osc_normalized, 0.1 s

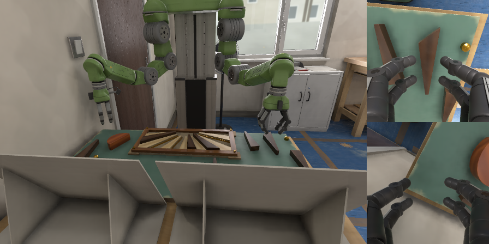R 414 -396 98, 1 0 -100, 85 52 1, 51, tips 19 -34 146, 18 34 146, -18 34 147, -18 -34 147. L 464 357 84, 1 -1 -100, -6 100 -1, 36, tips 18 26 146, 18 -26 146, -18 -26 147, -18 27 147. Base. Camera 1263 111 472, -90 -14 -41, -13 99 -4

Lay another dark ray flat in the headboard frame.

[0.014, -0.002, -0.007, 0.000, 0.004, 0.000, 0.19, 0.000, 0.000, 0.000, 0.000, 0.000, 0.000, 0.000, 0.000, 0.000, 0.000, 0.000, 0.000, 0.014, -0.001, -0.007, 0.000, 0.004, 0.000, 0.43, 0.000, 0.000, 0.000, 0.000, 0.000, 0.000, 0.000, 0.000, 0.000, 0.000, 0.000, 0.000, 0.008, 0.000, 0.000]
